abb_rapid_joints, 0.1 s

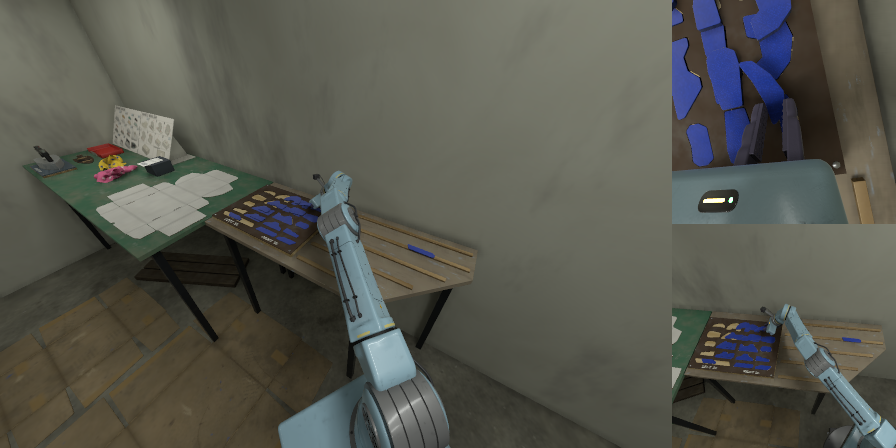R joints 7 71 -38 40 61 70 83, 851 -160 55, 61 32 -73, 48 -87 2, 19. Torso joints 419. Head -26 38. Camera 18 147 619, 71 -35 -62, -44 -90 0
MoveAbsJ [7.2,70.6,-38.4,40.3,60.9,70.2,82.8], vmax, fine, tool0;
g_MoveTo 19.2;
Set_torso [419.1];
Set_head [-26.1,38.0];

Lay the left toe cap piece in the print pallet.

MoveAbsJ [7.2,70.8,-38.4,40.3,61.0,70.0,82.7], vmax, fine, tool0;
g_MoveTo 16.2;
